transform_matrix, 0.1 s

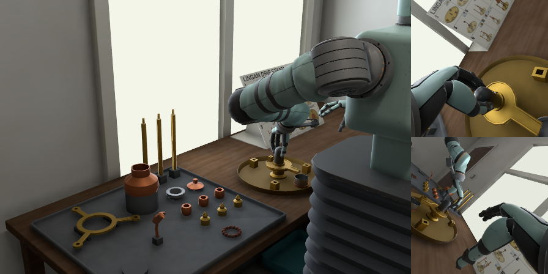R 378 -372 150, 35 52 -78, 44 64 63, 81, tips 13 -10 103, 20 89 104, 5 90 105. L 422 -127 94, 0 0 -100, -91 42 0, 25, tips 14 -19 105, 20 -57 105, 5 -56 105. Base. Camera -409 1063 698, 66 -66 -36, -71 -70 0
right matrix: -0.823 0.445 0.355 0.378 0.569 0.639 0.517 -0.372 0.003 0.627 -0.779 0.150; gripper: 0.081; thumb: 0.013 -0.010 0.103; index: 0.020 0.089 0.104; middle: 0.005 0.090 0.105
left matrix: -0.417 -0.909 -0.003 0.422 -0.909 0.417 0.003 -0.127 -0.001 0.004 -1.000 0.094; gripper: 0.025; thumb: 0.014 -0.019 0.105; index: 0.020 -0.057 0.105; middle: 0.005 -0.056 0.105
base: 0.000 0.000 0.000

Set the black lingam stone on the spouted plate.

right matrix: -0.823 0.445 0.355 0.378 0.569 0.640 0.517 -0.372 0.003 0.627 -0.779 0.150
left matrix: -0.417 -0.909 -0.003 0.422 -0.909 0.417 0.003 -0.127 -0.001 0.004 -1.000 0.089; gripper: 0.010; thumb: 0.015 -0.039 0.099; index: 0.019 -0.048 0.103; middle: 0.005 -0.045 0.102
